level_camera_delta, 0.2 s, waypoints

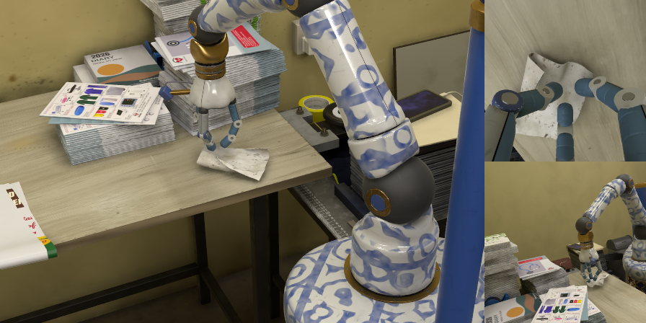R -89 848 1398, -1 100 -4, 41 4 91, 18, tips 0 -12 146, 17 10 147, -17 9 147. Camera 1648, -2 54 84, 100 4 0

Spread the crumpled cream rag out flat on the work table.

R502521501500501500499t500500501i500500500m500500500
